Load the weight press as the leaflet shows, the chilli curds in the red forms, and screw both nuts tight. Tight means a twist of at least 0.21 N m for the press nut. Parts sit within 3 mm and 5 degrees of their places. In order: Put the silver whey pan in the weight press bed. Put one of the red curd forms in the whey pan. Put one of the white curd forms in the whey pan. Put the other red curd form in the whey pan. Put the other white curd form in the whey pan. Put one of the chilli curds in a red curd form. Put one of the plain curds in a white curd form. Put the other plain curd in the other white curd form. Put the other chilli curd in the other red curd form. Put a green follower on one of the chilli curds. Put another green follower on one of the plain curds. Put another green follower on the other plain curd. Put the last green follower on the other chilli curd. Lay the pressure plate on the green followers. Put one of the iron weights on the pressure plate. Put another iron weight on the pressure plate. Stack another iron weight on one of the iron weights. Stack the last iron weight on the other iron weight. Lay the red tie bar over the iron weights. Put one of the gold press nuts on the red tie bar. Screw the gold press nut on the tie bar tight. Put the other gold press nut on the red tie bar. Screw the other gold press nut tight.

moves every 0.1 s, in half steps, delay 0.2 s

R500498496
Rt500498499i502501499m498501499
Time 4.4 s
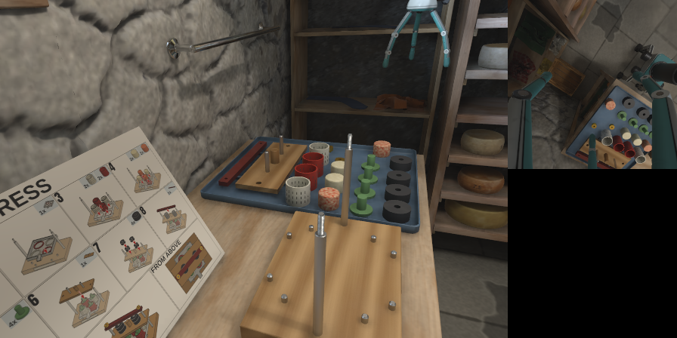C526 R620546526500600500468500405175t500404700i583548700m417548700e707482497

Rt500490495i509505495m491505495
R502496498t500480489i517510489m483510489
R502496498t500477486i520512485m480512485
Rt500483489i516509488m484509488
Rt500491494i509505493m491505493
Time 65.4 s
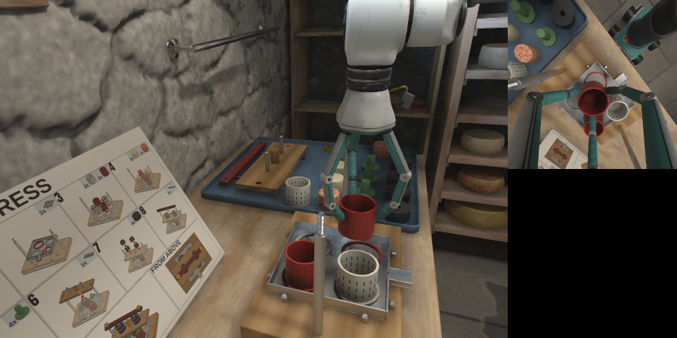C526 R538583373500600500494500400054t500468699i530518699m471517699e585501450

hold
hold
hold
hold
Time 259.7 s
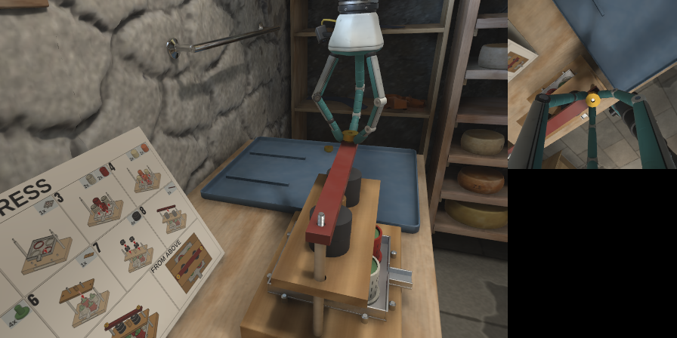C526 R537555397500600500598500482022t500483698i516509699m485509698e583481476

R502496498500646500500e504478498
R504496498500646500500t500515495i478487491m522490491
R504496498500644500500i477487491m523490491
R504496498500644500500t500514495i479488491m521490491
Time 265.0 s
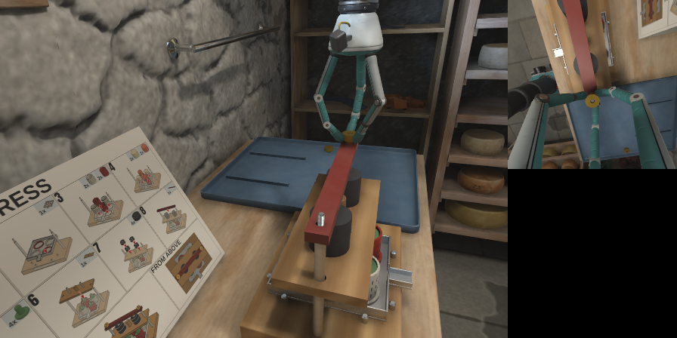C526 R537555397501600500460500592022t500484697i516503698m489515698e585462472

Ri463503486m520465485
hold
R504498498500510500500t501520493i462505486m519464485
R504498498500528500500
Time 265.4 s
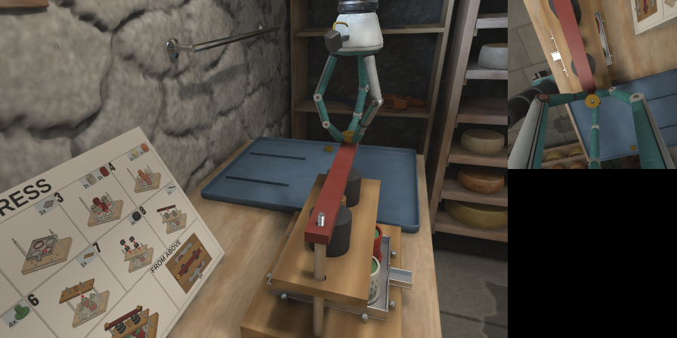C526 R537555397501600500463500593021t500484697i516504698m488514698e585462472

R504498498500534500500t501520493m518462485
R504498498502528500500
hold
Rt501520493i463505487m519462484
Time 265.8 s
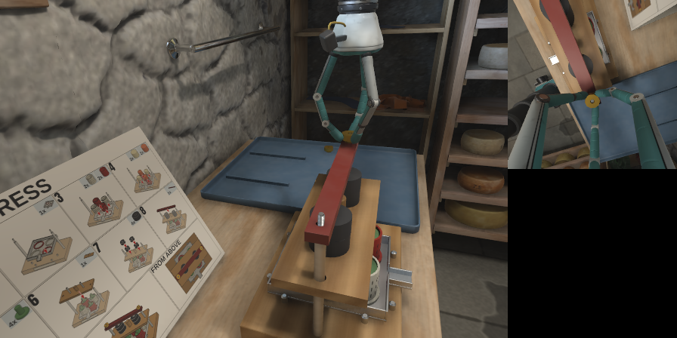C526 R537555397500600500475500597021t500484697i516504698m487514698e586461472

Rt501520493
Rt501520493
Rt501515495i473498491m519475489
R504496498t500505499i491500498m506491498
Rt500499500i500501500m499500500
R502494498t500499500i500502500m498500500
R502490498t500498500i500502500m497500500
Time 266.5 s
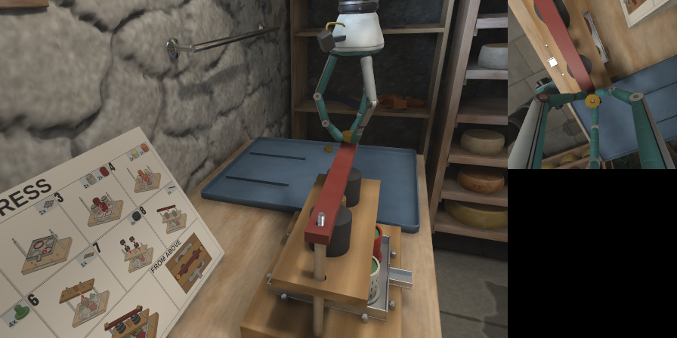C526 R537555397500600500478500597023t500483698i517503698m488515699e585461471

R502476500t500498500i500503500m497500500
R502460506500498500500t500494500i504506500m494501500
R504452536500490500500t500493501i505508500m494500500e534482530
R506454572500478500500t500497501i502506500m496498500e553490553
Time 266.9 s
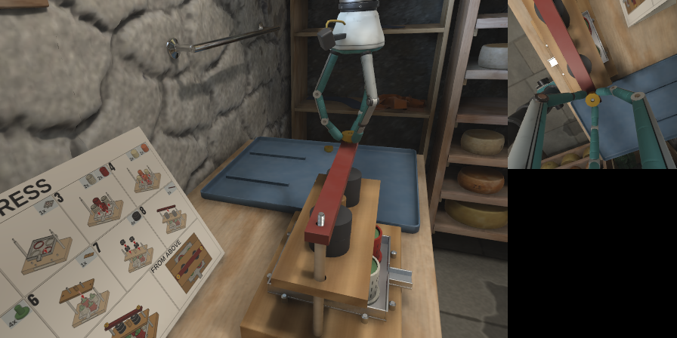C526 R537553397501600501478500598029t500480698i520505699m484515699e586460472

R512478607500468500500i500503501m498498501e570510578
R517506627500460500500t500501501m499498501e575532589
R520532633500454500500e579546591
R520546633500450500500t500499500e577550583
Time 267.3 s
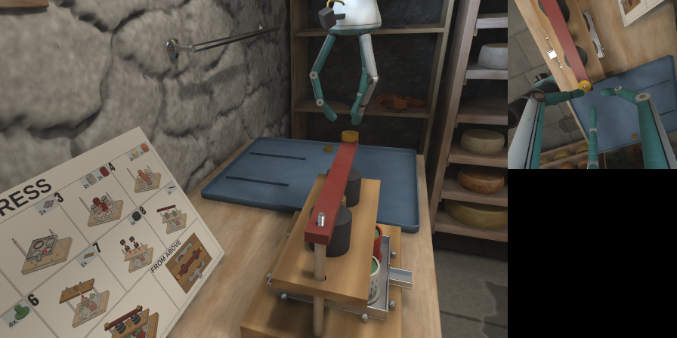C526 R538548409500600500467500594038t500476699i523512699m478514699e596460482

R521552627502450500500e578552577
R521554621502448500500
R519556617502448500500
R519556615502448500500
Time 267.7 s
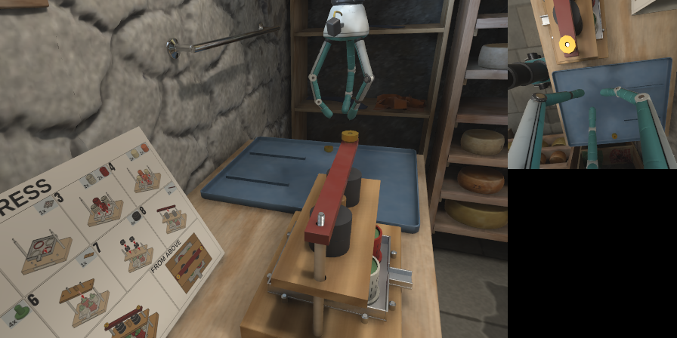C526 R541555430500600500443500582038t500475699i522512699m478513700e608468494

R519558613502450500500
R519556613502450500500e572544542
R519556611500448500500e568540536
R519558611500448500500e566538532
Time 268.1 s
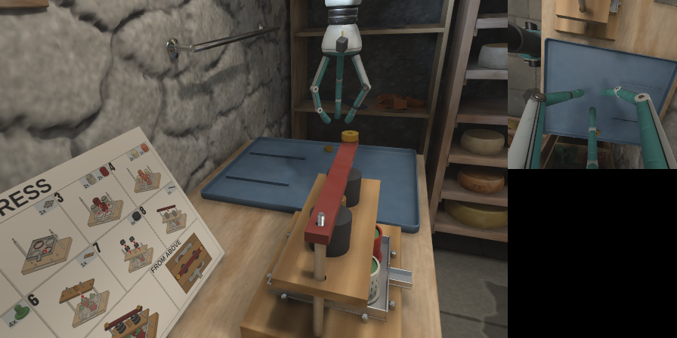C526 R544564449500600500422500563038t500475699i522512699m478513700e619476502

R519558613502448500500e566540530
R521560615502448500500e563540526
R521560617502448502500e559538521
R521564619502448500500e551534517
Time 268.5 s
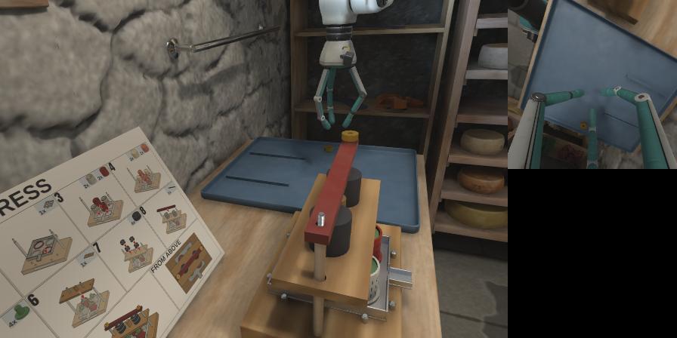C526 R547574468500600500408500539038t500475699i522512699m478513700e629482507

R521566621502450500500e545534515
R521568623502452500500e539532512
R521566623500454500500e535528510
R521564617500460502500
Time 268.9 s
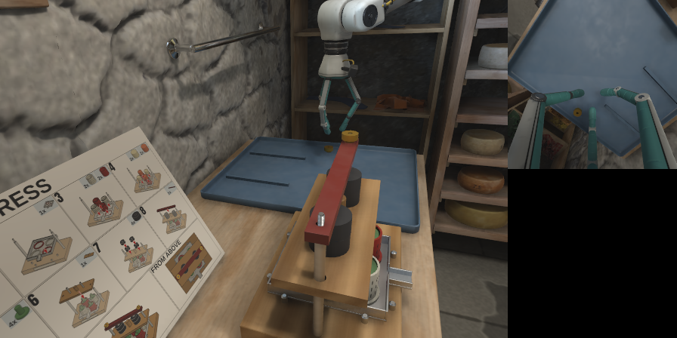C526 R550585487500600500401500512038t500475699i522512699m478513700e636488510

R518556597502470502500
R514546573
R508530543502492500500
R505518520
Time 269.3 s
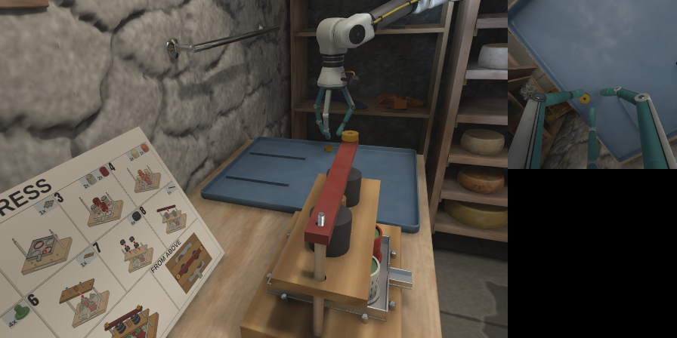C526 R553595505500600499400500491038t500475699i522512699m478513700e640492511

hold
hold
hold
hold
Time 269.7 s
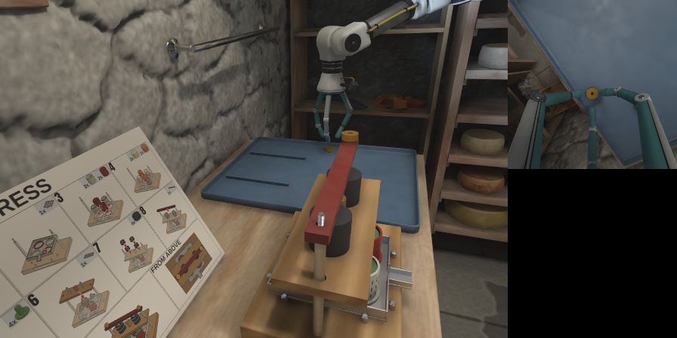C526 R553598510500600500401500489038t500475699i522512699m478513700e640493511

hold
hold
R500496496
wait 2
R500506498
R500520498
R500536498
R500544498
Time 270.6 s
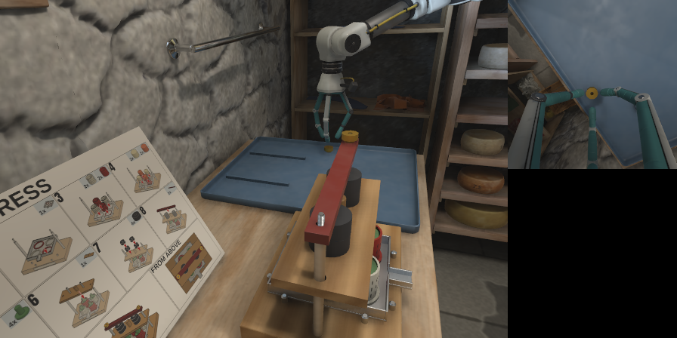C526 R553599509500600500401500489038t500475699i522512699m478513700e639493511

R500544498
R500536498t500502501i497499500m503498500
R502524498t500507501i493497500m508495500
R502512498t500511500i490495500m510494500
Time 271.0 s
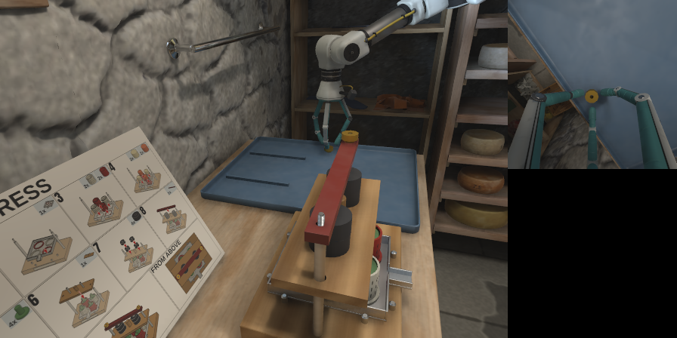C526 R553606509500600500401500489038t500475699i522512699m478513700e637496510

Rt500504499i495497499m505497499
Rt500510496i487493495m513492494
Rt500517493i478488490m523487489
Rt500513495i483491493m518489492
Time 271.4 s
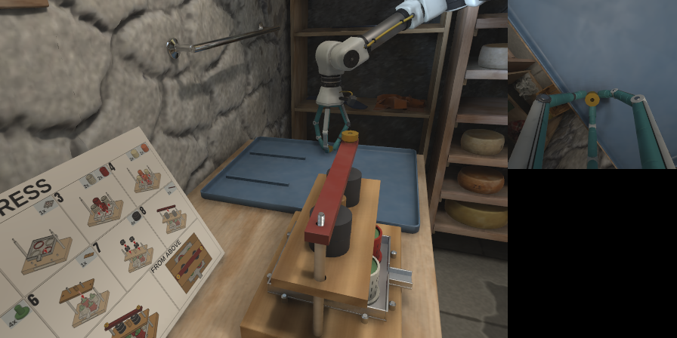C526 R553608510500600500401500489026t500480700i516509700m484510700e636496510

Rt500512496
Ri484492494
R500490496
R500472494e504486500
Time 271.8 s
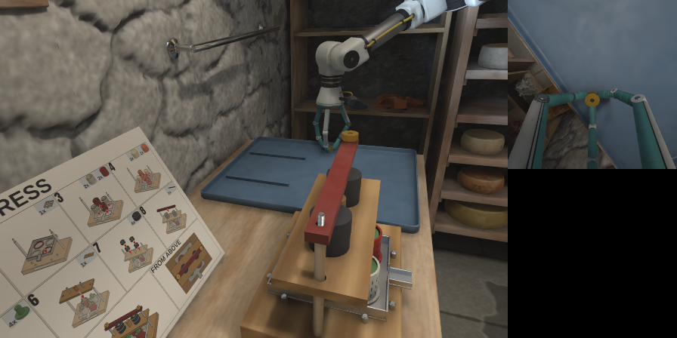C526 R553609510500600500401500489023t500482698i515508699m485509699e636496510

R494454474502494502500
R481438441502482502500
R471430406500470500500
R463426386500460500500t500514496i481491493m520487492
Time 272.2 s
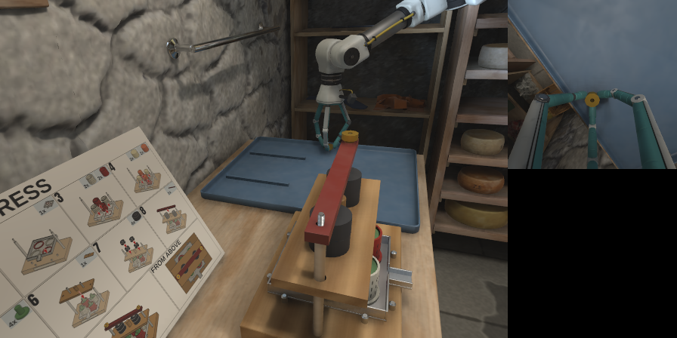C526 R552605508500600500401500487023t500482698i515508699m485509699e637494510

R459426373500454498500t500516495i478490491m523486490e455470489
R458428369500452500500t500518494i476488490m525484489e447468485
R460430369500450498500e441464481
R459430373500448500500e435468476
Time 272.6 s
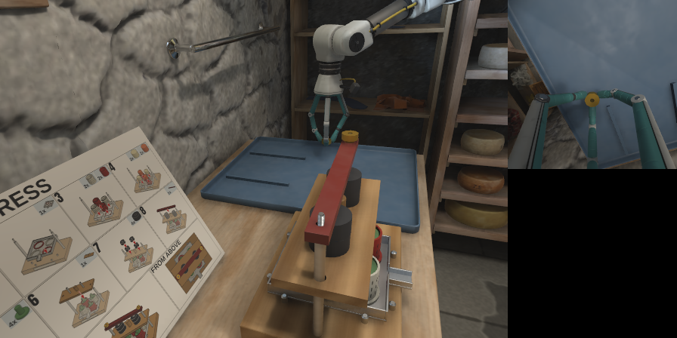C526 R546594491500600500406500467023t500482698i515509699m485509699e630490508

R461432376500448500500e435470474
R461436380500448500500e438470472
R463438382500448500500e434472468
R463440384500448500500e432472464
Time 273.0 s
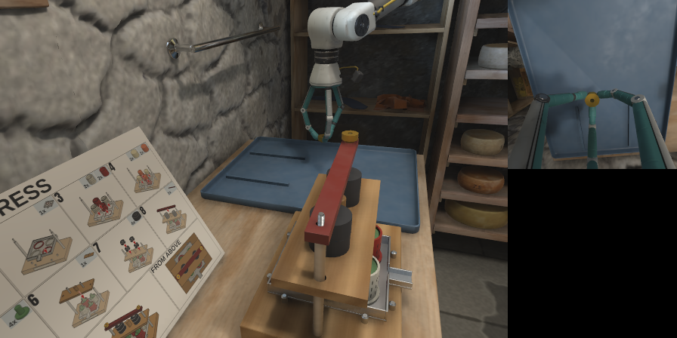C526 R540583471500600500419500442023t500482698i515508699m485509699e620484504

R465440384498448500500e432468460
R467442384498448500500
R469444386498448500500
R471448386500446500500
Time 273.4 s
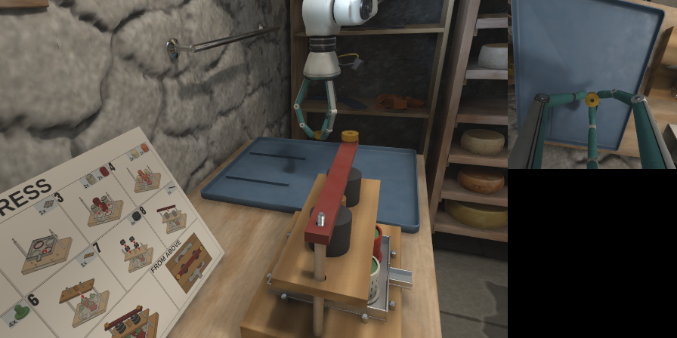C526 R534574453500600500439500421023t500482698i515508699m485509699e609479498

R471450386500446500500i475489490
R471452384500448500500e435474444
R471454384500448500500
R473454382500448500500
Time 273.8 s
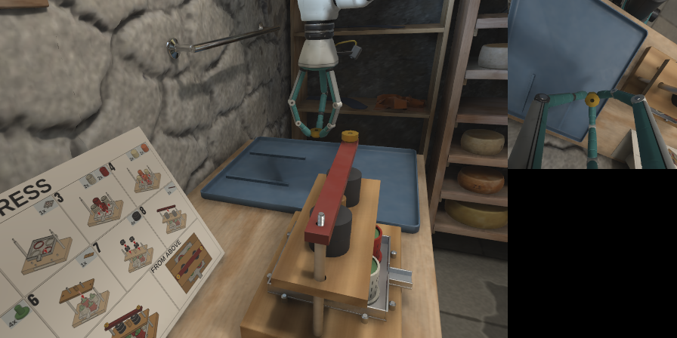C526 R529566435500600500465500407023t500482698i515509699m484509699e598475490

R475458382500448500500
R475460380500448500500
R477462378500448500500e440486426
R477464376500448502500e441486420
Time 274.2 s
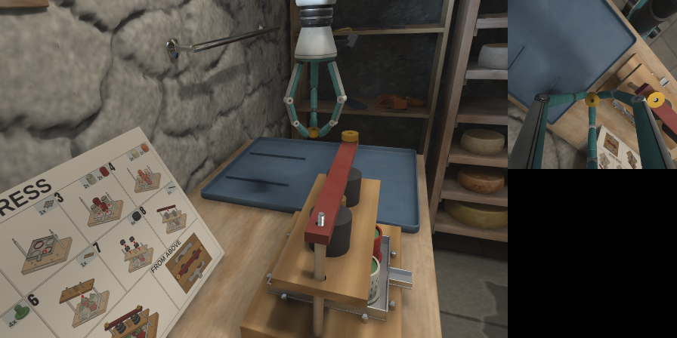C526 R524559416500600500492500400023t500482698i514509699m484509699e587472478

R479464373500448502500e443484414
R482468371500448502500
R482470367500448500500t500517495m526486489
R484474363500448500500
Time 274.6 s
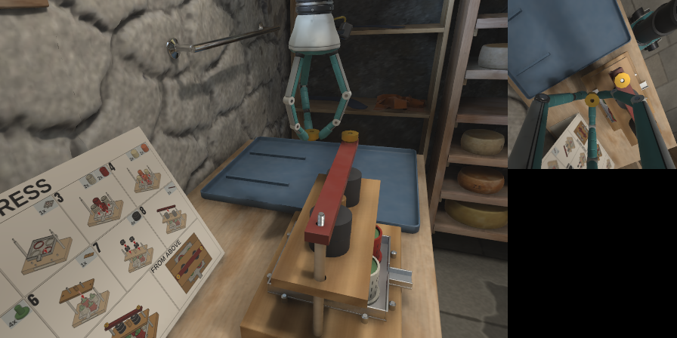C526 R520554397500600500521500402023t500482698i514509699m484509699e578469465

R484476359500448500500e448502391
R485478353500448500500e453502383
R485478351500448502500e459502379
R487480347500450502500e463506372
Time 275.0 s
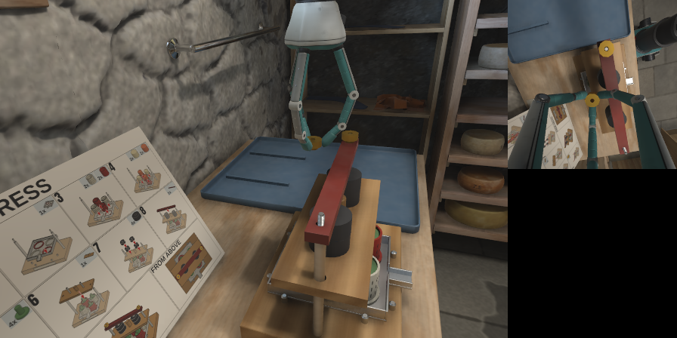C526 R517550375500600500548500412023t500482698i515509699m484509699e569469447

R487482349498454502500e468512368
R487484351498458500500e476514364
R488488367500466500500e485512373
R490492391
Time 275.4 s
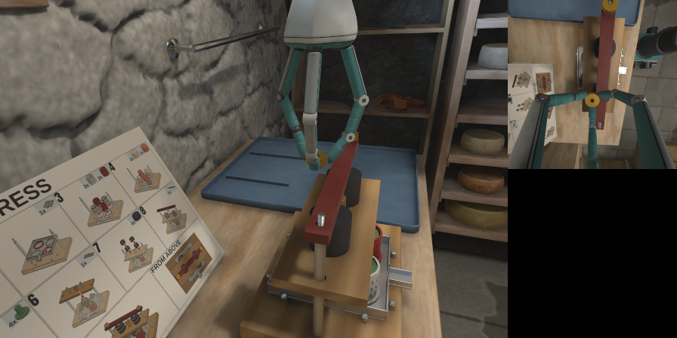C526 R515547352500600500570500429023t500482698i515509699m484509699e564470426

R494496424500490502500
R498500458
R501502484
R502504496
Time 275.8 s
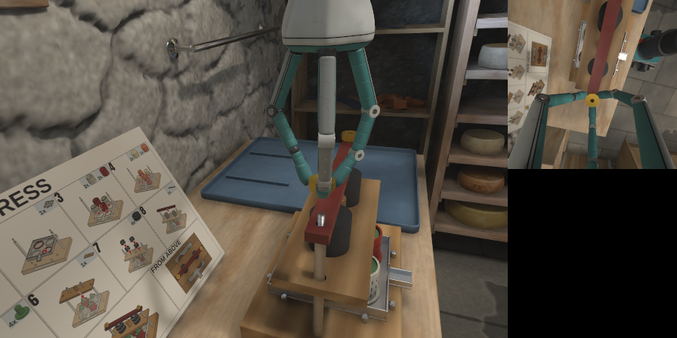C526 R513546335500600500578500438023t500482698i515509699m484509699e563472412

R502504500
hold
Rt499516495i475489489m526485488
hold
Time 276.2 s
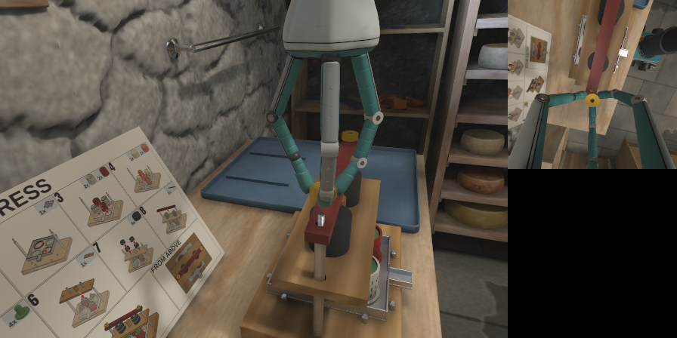C526 R513547334500600500578500438023t500482698i515509699m484509699e563472412

hold
hold
hold
R504498502
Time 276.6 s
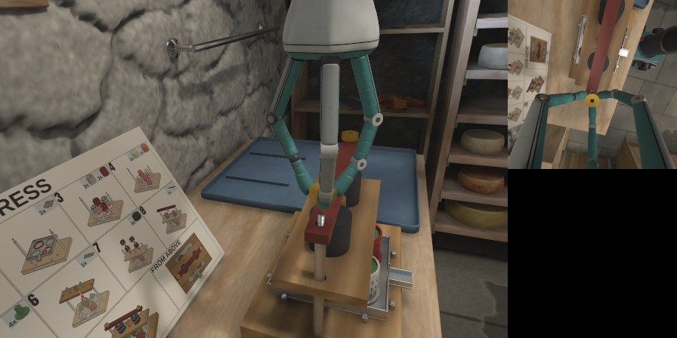C526 R513547334500600500578500438023t500482698i514509698m484509699e563472412

hold
hold
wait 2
R502502500
R502504502500500498500
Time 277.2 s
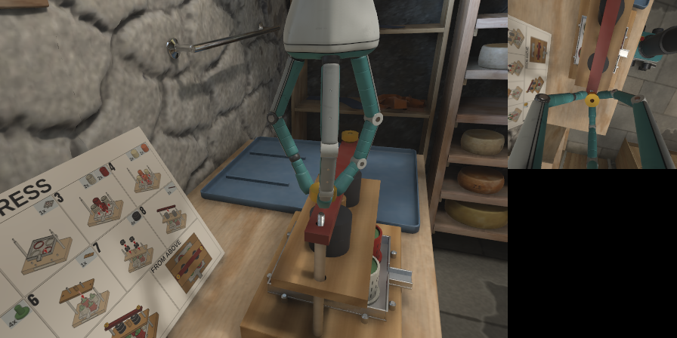C526 R513547334500600500578500438023t500482698i514509698m484509699e563472412

hold
R502502502
Rt499515496
hold
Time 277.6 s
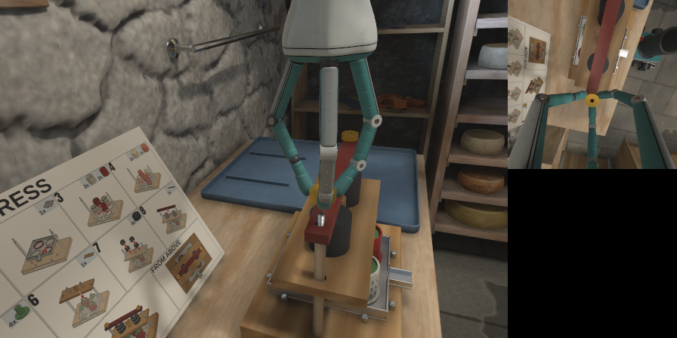C526 R513548334501600500578499438023t500482698i514509698m484509699e563473412

hold
R500502498t499516495i476489490m527486488
R500506498502500502500
R500514498
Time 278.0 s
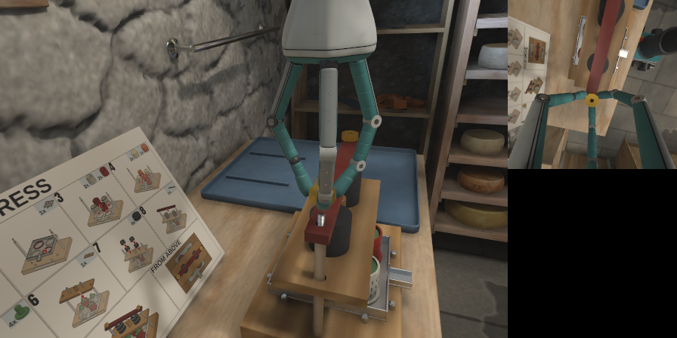C526 R513548335501600500578499438023t500482699i514509698m484508699e563473412

R502522498
R502528498
R502530498t499513497i481491493m524488490
Rt499510497i484493494m520490492
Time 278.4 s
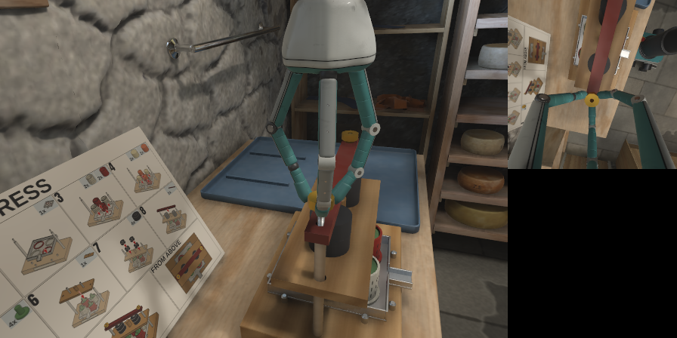C526 R513551334500600501578501438023t500482699i514509698m484509699e562475412

Rt499510497m521489491
R502502500t499510497
Rt499510497
Rt499510497
Rt499512496i480492493m523487490
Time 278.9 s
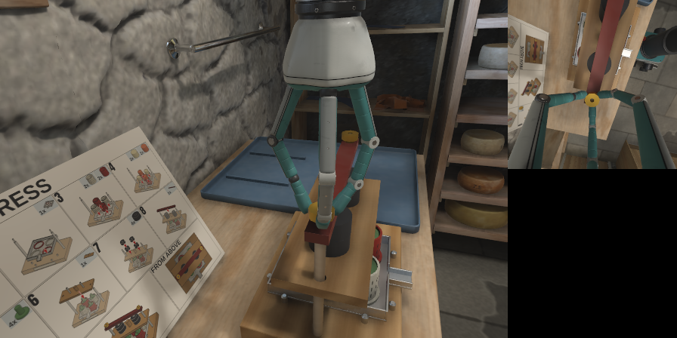C526 R513554334500600501578501438023t500481699i515509698m485509699e562476412

R500500500500524500500t499516495i476490490m526485488
R500500500500568500500t499517495i475489490m527485488e504486496
R500500498498610500500t499516495
R500500498500636500500t499516495m526484488
R502500498500646500500t499515495e506478492
R500502498500650500500
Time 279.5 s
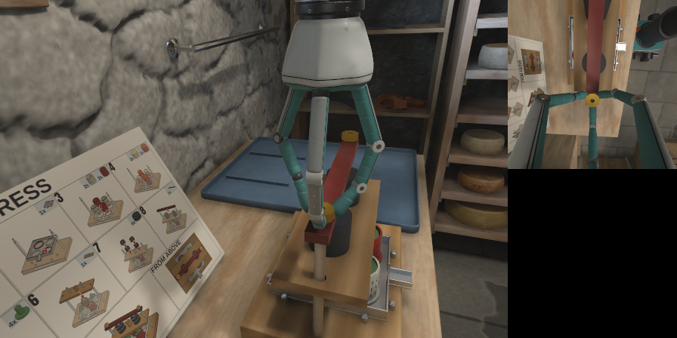C526 R513554334500600500551500414023t500482699i515508698m485510699e562474412

R500500498500650502500e509470490
R500500500500650502500
R500500500500650500500t499516495i474491490m526483487e511468487
R500502500498650500500
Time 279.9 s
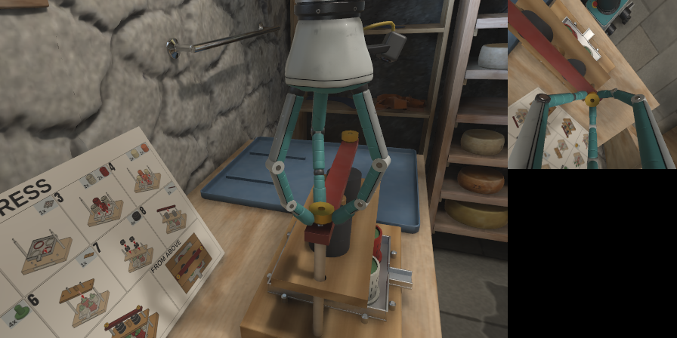C526 R513554334500600500472500404023t500482699i516508698m485510699e564469410

R500500500498650500500e513464485
R502500500500650502500t499516495m525484488
R502500500500650500500
R502500500500650500500
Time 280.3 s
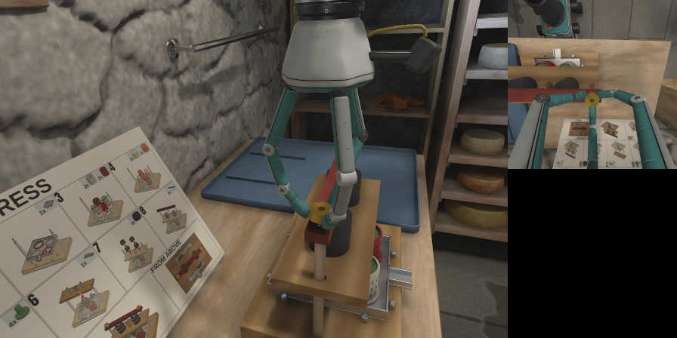C526 R513554334500600500411500455023t500482699i515508698m485509698e566464408

R500502500500650500500e507488490
R502500500500650500500e502494492
R502502500500650500500e500500498
R502502500500650502500
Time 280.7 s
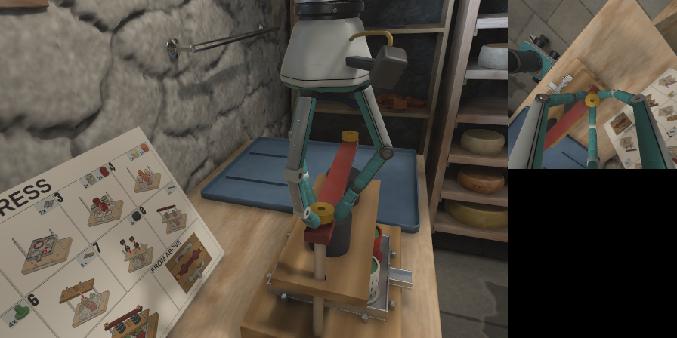C526 R513554334500600500406500534023t500482699i515508698m485509698e567461406

R502502500500650502500
R502502500500650502500e515472477
R502500500500624500500t500508498i487496496m513491495
R502500500500578500500t500499500i500499500m501500500
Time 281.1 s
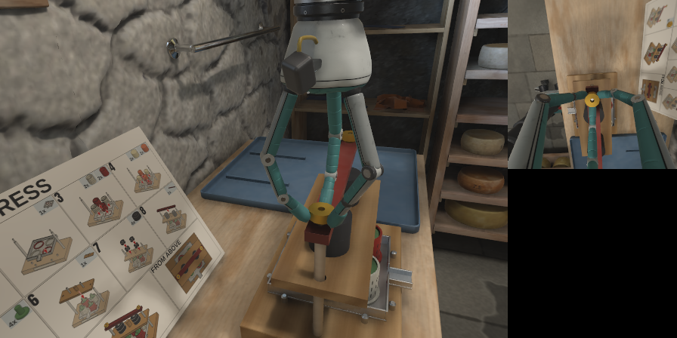C526 R513554334500600500461500592023t500482699i515508698m485509698e568458404

R502500500500510500500i501500500m500501500
R502500500500442500500t500499500i501501500m499501500
R502500498500392500500t500499500i501502500m499501500e485530521
R504500498500364500500t500498500i502502500m498501500
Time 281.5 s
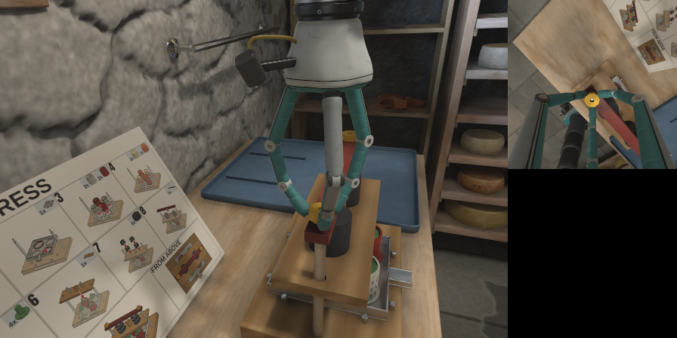C526 R513554334500600500498500600026t500480699i517509699m483510699e569457403

R502498500500354500500t500495500i505503500m496502500e483536521
R502498500500352500500m496502500
R502498500502350500500
R502498498502350500500i502501501e487538515
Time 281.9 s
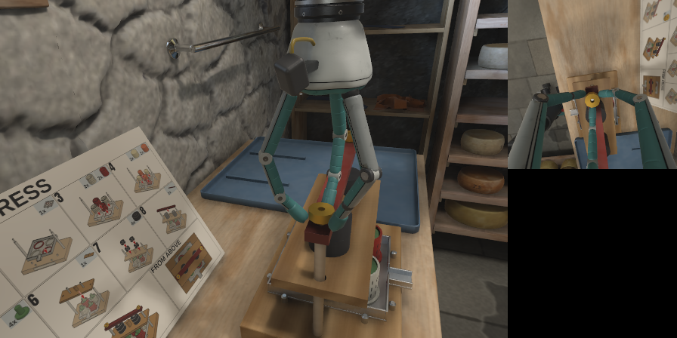C526 R513554334500600500433500575035t500476699i520512699m480512699e566462407

R502498498500350500500
R502498498500350500500e489532511
R502498500500350500500m499500500
R502498500500350500500e491528510
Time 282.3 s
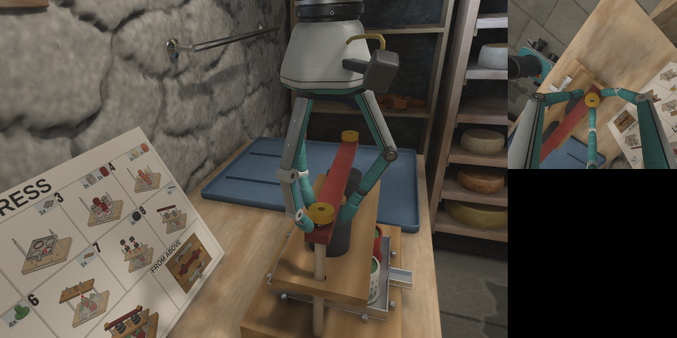C526 R513554334500600500400500502039t500474699i523513700m478513699e564468410

R502498500502350500500
R502498498502350500500
R502498498502350500500e494528504
R502498498500350500500
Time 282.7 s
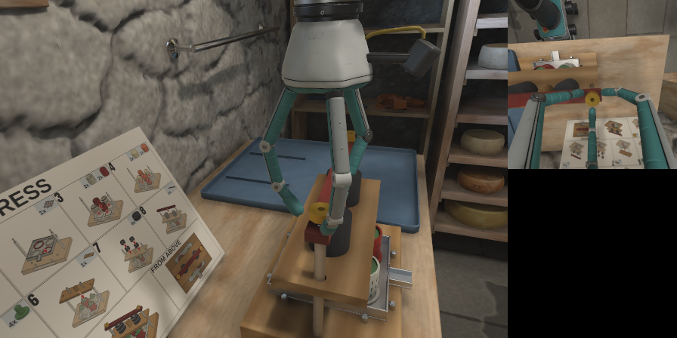C526 R513554334500600500431500428040t500474699i523513700m477513699e563473411

R502498500500350500500
R504498500500350500500e494524504
R502498500502350500500
R502498498502350500500e498518500
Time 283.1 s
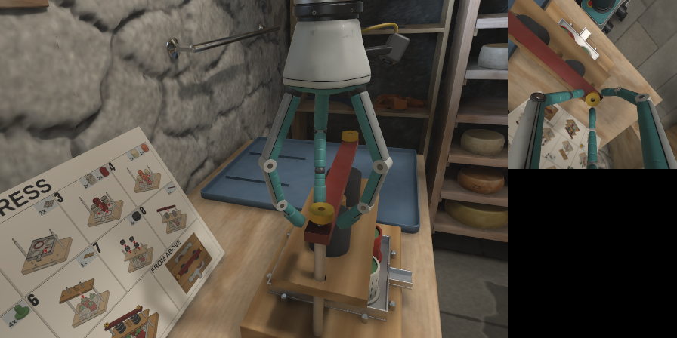C526 R513554334500600500506500400040t500474699i523513700m477513699e562477413

R502498498502350500500
R502500498500350500500e498516502
R502500500500350500500
R502498500500350500500
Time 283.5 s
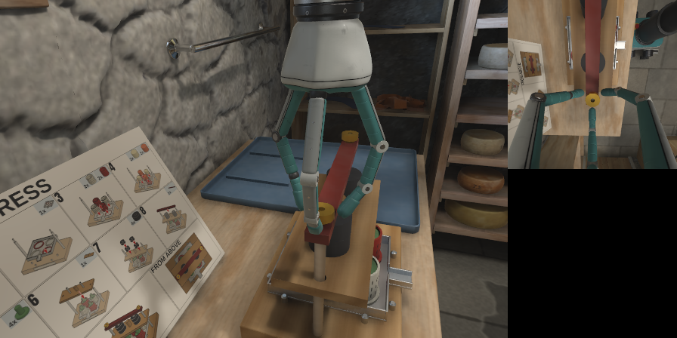C526 R513554334500600500577500436040t500474699i523513700m477513699e561480413

R502498498500350500500e498514500
R502498498500350500500
R502498498500350500500t500504501i495497500m504498501
R502498498500350502500t500510501i490494500m509495501e496514500
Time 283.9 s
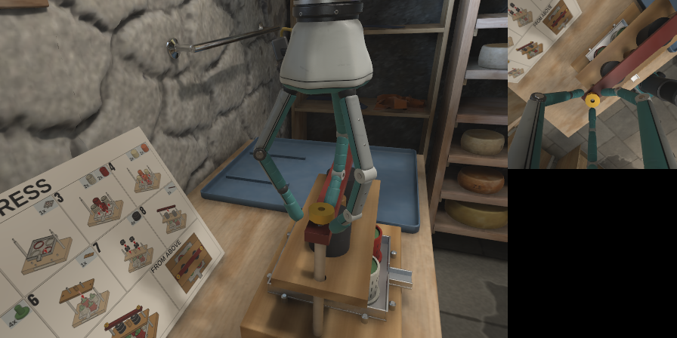C526 R513554334500600500599500513040t500474699i523513700m477513699e561482413

R502498498500372502500t500511500i490494500m510494500
R502498500500414502500t500503499i496498499m504497499
R504498500500480500500t500507496i490494495m511495495
R502498500500550500500t500514494i482489491m519490491
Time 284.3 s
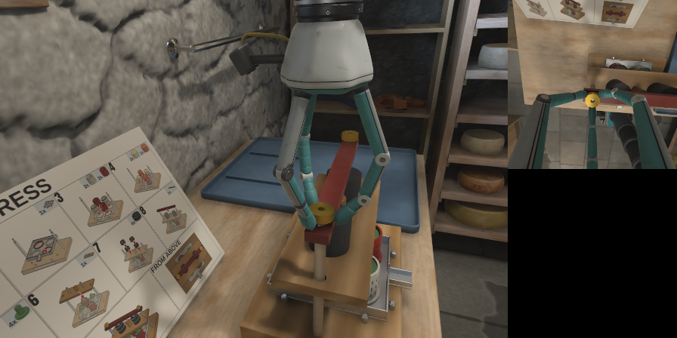C526 R513554334500600500562500579025t500482700i516509700m483509700e561484413

R502498500500606500500t500517494i479488491m522489491e500492496
R502496498500636500500i478489491m522488491
R502496500500648500500i477490491m521487491e502480496
R502496500500650500500t500516495
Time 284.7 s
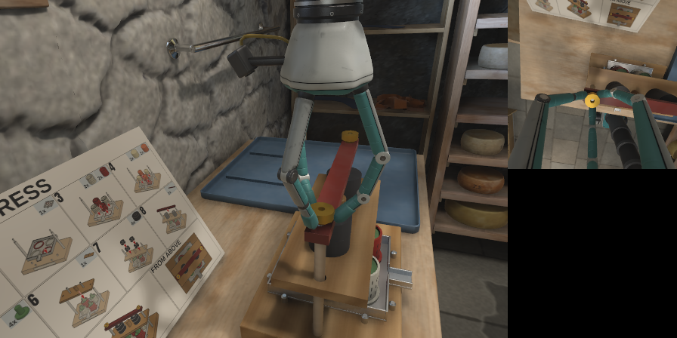C526 R513555334500600500579500561023t500483698i516507699m485510699e561484413

R502496498500650500500t500517494i476490490m522486490
R502496498500652500500i475490490m522485490e502484494
R502496498500652500500m523485490
R502496498500652502500
